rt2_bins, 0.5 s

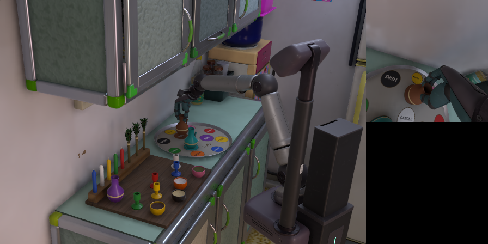R 717 31 100, -1 0 -100, 100 7 -1, 17, tips 15 28 124, 24 60 126, 6 60 125, -10 42 56, -22 42 51. Base. Camera -867 1236 976, 72 -55 -41, -60 -80 3

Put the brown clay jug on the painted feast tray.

0 128 128 128 128 127 129 250 128 128 128 128 128 128 128 128 128 128 128 128 128 128 128 128 128 128
